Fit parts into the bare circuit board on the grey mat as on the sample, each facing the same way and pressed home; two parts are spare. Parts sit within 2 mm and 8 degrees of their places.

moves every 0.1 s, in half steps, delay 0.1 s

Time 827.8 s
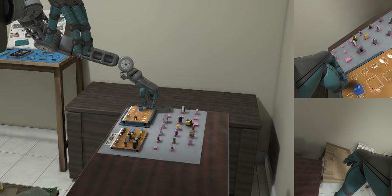C521 R460551452499600500578500437096t515488623i521606624m504606625r487607622e360537443 L509670676506600499401506515002t516466623i516443626m506455563r490457556e398594675

L500476500t500499501i500498500m500500502r500501502
L502468499t500498500m500499504r500501505
L506472491500504500500m500501507r500501505
L511482476500508500500t499502500i499496500m500501504r500501505
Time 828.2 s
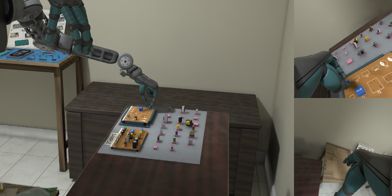C521 R460551452499600500578500437096t515488623i521606624m504606625r487607622e360537443 L509665675506600499401507515004t516467624i516441626m506455565r490457558e396593676

L526490442501516502500m500502505r500501505
L541498409502526503500m500501504r500501504
L554500386502532503500r500501503
L557498376501534504500m500500502
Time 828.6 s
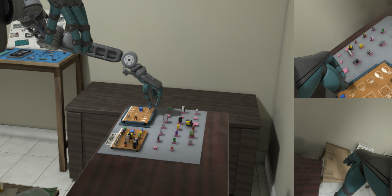C521 R460551452499600500578500437096t515488623i521606624m504606625r487607622e360537443 L514663664505600499404505527006t515468624i515438626m507457572r490459564e403592676

L555498373501536504500
L555500373502536503500m500500501e595492474
L555502376502536503500
L551502385501534502500
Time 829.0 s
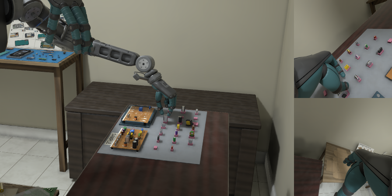C521 R460551452499600500578500437096t515488623i521606624m504606625r487607622e360537443 L528663633501600500416501554007t515469624i515437626m507457574r490459566e427591669

L539506414500524500500
L521510445501516502500
L508508476
L503502493
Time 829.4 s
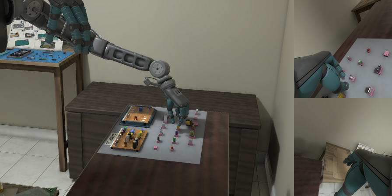C521 R460550452499600500578500437096t515488623i521606624m504606625r487607622e360537443 L535665618500600501426499567007t515469624i515437626m507457574r490459566e436593662

hold
hold
L498514489
L498526482
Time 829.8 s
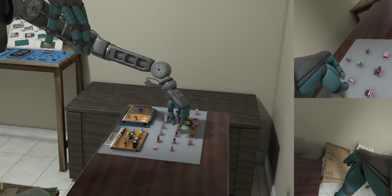C521 R460551452499600500578500437096t515488623i521606624m504606625r487607622e360537443 L535665617500600501426499567007t515469624i515437626m507457574r490459566e437593662

L497528485
L499522496t500495500i501506500
L501516502
L501510502t500495500i501507500
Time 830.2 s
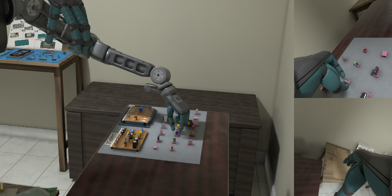C521 R460551452499600500578500437096t515488623i521606624m504606625r487607622e360537443 L535671614500600501426499567003t515467624i516440626m507457574r490459566e437597659

Lt500495500i501507500
Lt500497499i500504498
Lt501493497i501508496m500500498r500500498
Lt501491497i501509496m500500497r500500497
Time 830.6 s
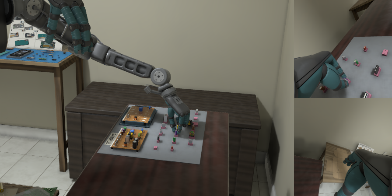C521 R460551452499600500578500437096t515488623i521606624m504606625r487607622e360537443 L535671614500600501426499567000t515465625i516444626m507457574r490459566e437597658

L499500498t501490497m500500497
L499488498m500500497r500500497
L498476501500502500500m500500497r500500497
L491458515500510500500m500500497
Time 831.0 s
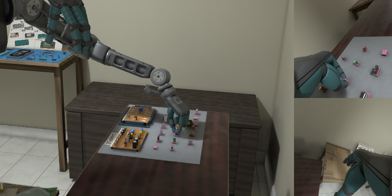C521 R460551452499600500578500437096t515488623i521606624m504606625r487607622e360537443 L535671614500600501426499567000t515464624i516443626m507457571r490459562e437597659

L478446531500524500500m500500497r500500497
L457450559500544500500
L441460582497560499500m500500497r500499497
L430474594497570499500
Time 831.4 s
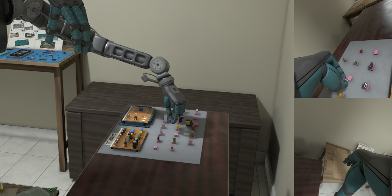C521 R460551452499600500578500437096t515488623i521606624m504606625r487607622e360537443 L530661621500600502439499580000t515464624i516444626m507456567r490459559e434591666

L425484597498576501500m500500497r500499498
L426492599500576500500
L427500600500576500500
L424514600501576502500m500499499r500499499e508476509
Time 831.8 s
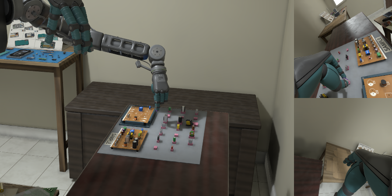C521 R460551452499600500578500437096t515488623i521606624m504606625r487607622e360537443 L514656641501600500489500599000t515464624i516444626m507456564r490458556e429588671

L426524599499576503500e515474505
L429536597501574502500e520480501
L432542590502568503500
L447536568502552503500
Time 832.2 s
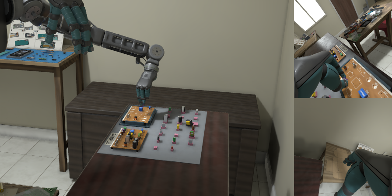C521 R460551452499600500578500437096t515488623i521606624m504606625r487607622e360537443 L499661662501600499544500590000t515464624i516444626m507455563r490457555e430583672

L466528544501534502500
L484516520501516502500
L494506506
hold
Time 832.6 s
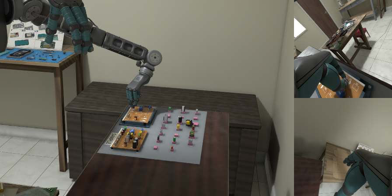C521 R460551452499600500578500437096t515488623i521606624m504606625r487607622e360537443 L490666673499600500567501575000t515464624i516444626m507455563r490457555e432583672

L501500502502500499500
L500500500
hold
hold
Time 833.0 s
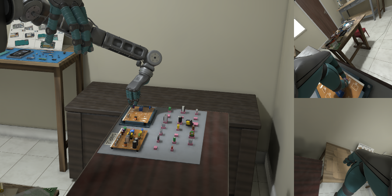C521 R460551452499600500578500437096t515488623i521606624m504606625r487607622e360537443 L490666673499600500567500574000t515464624i516444626m507455563r490457555e432583672

L500504500498500501500
L500506500498500504500
L500506500
L500504500
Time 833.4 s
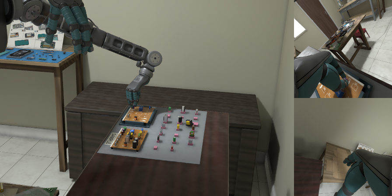C521 R460551452499600500578500437096t515488623i521606624m504606625r487607622e360537443 L490667673498600499567502575000t515464624i516444626m507455563r490457555e433583671

L498506501
hold
hold
L498504501
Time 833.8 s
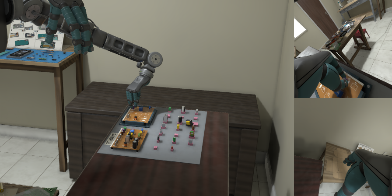C521 R460551452499600500578500437096t515488623i521606624m504606625r487607622e360537443 L490668673498600499567502575000t515463624i516443626m507455563r490457555e433584670

hold
hold
L497500499
L497496499
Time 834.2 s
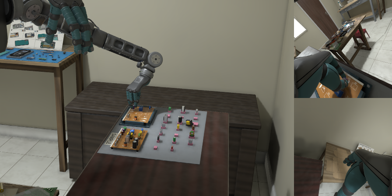C521 R460551452499600500578500437096t515488623i521606624m504606625r487607622e360537443 L490668673498600499567502575000t515463624i516443626m507455563r490457555e434584670

L498498501499502498500
hold
L498504501
L498506501
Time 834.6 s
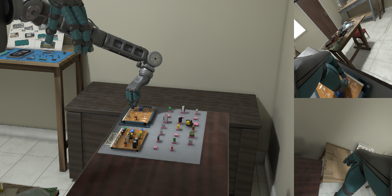C521 R460551452499600500578500437096t515488623i521606624m504606625r487607622e360537443 L490667673498600499567502574000t515464624i516443626m507455563r490457555e433584671

L500506500
hold
hold
hold
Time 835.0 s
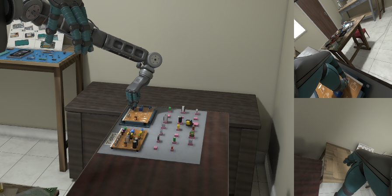C521 R460551452499600500578500437096t515488623i521606624m504606625r487607622e360537443 L490668673498600499567502574000t515464624i516443626m507455563r490457555e433584670

L500502500t501496499i501505499
L500504500t500501500i500501500
Lt500502500i500498500
Lt500504500i500497499
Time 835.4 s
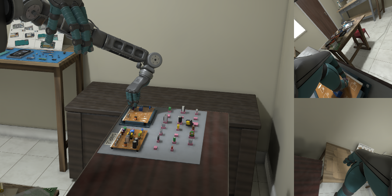C521 R460551452499600500578500437096t515488623i521606624m504606625r487607622e360537443 L490669673498600499567502574000t515464624i516443626m507455563r490457555e433584670

hold
L500500500
L500498500502498499500t501500500i499498500m500500502r500502505
L500484500503494498500m500501507r500503506
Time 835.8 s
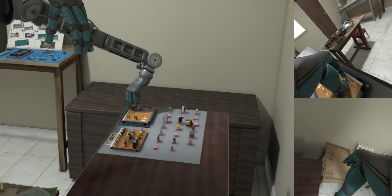C521 R460551452499600500578500437096t515488623i521606624m504606625r487607622e360537443 L490669673498600499567502574005t514468624i516440625m507455563r490457555e433584670

L500472500503490498500t500495500i500504500m499501511r500502510
L501480502t500495500i500504500
L500494500502498499500i501504500
Lt500496500i500504500
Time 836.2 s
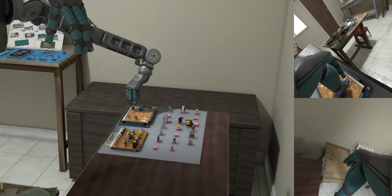C521 R460551452499600500578500437096t515488623i521606624m504606625r487607622e360537443 L490665674500600501564499577000t515464624i516442625m506457573r490460565e430582673

Lt500496500i500504500
Lt500496500i500505500
Lt500496500i501505500
Lt500496499i501504499m500500499r500500499
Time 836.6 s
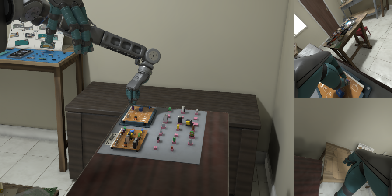C521 R460551452499600500578500437096t515488623i521606624m504606625r487607622e360537443 L490665673500600502564498577000t515460624i516446626m506456574r490460566e430582673

L500504500t501491497i502510497m500500497r500500497
L500506500t501493498i501507498
L497512499t500495499i500502499m500500497r500500497
L496516501t500494499i500503499m500500498r500499498
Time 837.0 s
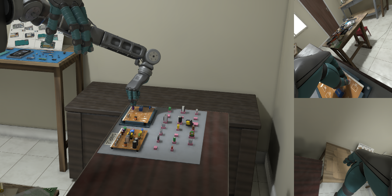C521 R460551452499600500578500437096t515488623i521606624m504606625r487607622e360537443 L490666673500600502564499577000t515460625i517449625m506456572r490460564e430583673

L494518502t501492498i501505498
L491522501t501496499i500501500m500500501r500500501
L490522499t501488497i501508497m500500499r500500499
Lm500500497r500500498
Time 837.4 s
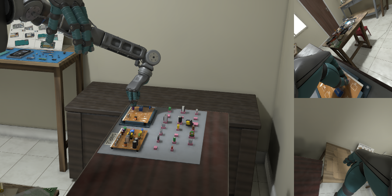C521 R460551452500600500578500437096t515488623i521606624m504606625r487607622e360537443 L490667674500600501564499577000t515460625i517450625m506456570r490459562e430583673

hold
Lm501500497r500499498
L490518499
L494504499
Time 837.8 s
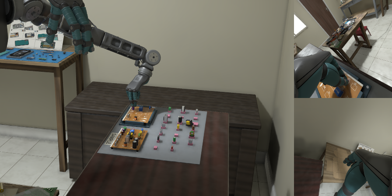C521 R460551452500600500578500437096t515488623i521606624m504606625r487607622e360537443 L490667674501600502564498577000t514460626i517450625m506456567r490459560e430583673

L499490498e503488505
L501488497t501497499i500499501r500500499
Lm499500503r500501502
Lm499500505r500501504
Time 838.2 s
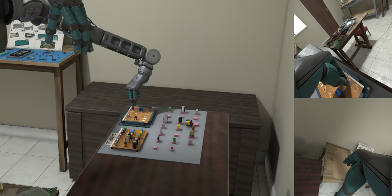C521 R460551452499600500578500437096t515488623i521606624m504606625r487607622e360537443 L490665673500600502564499577000t514460626i517450625m507456566r490458559e430582674

Lt501493498i500504499m500500505r500501505
Lt501492497i501506498r500500503
Lt501491497i501507498m501500500r499500500
Lt501491497m500500498r500500498
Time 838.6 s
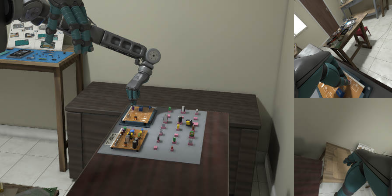C521 R460550452499600500578500437096t515488623i521606624m504606625r487607622e360537443 L490665673500600502564499577000t514459625i517448626m507456572r490459564e430581674

Lt501493498i501507498m500500497r500500497
Lt501495499i501504499
Lt501495498i501503499m499500500r500500499
Lt501495498m500500501r500500501
hold
Lt501497499i500501500m500500502r500500502
Lt501497499i500499500m500500502r500500502
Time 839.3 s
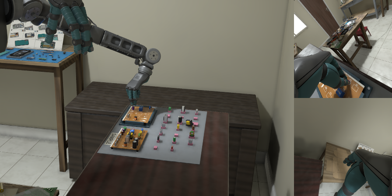C521 R460551452499600500578500437096t515488623i521606624m504606625r487607622e360537443 L490665673500600502564499577000t514460625i517450625m507456570r490459562e430581674

Lm500500503r500500502
Lt501495498i501502499m500500501
Lt501497499i500499500
Lt500497499m500500501r500500501
hold
hold
hold
Lr500501501
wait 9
Lt501497499
Li500498501
Lt500497499
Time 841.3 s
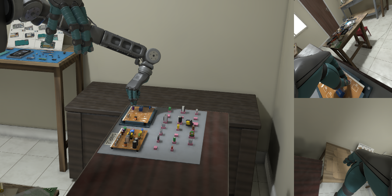C521 R460551452499600500578500437096t515488623i521606624m504606625r487607622e360537443 L490665673500600502564499577000t514461625i518450625m506456573r490460566e430581674

Lt500496499i500499500
Lt500494498i500503499m500500498r500499498
L510494489498496501500t501494498m500500497r500500497
L523488473498490501500t501496499i500500499r500500497
L550488445500482500500t501496499r500500499
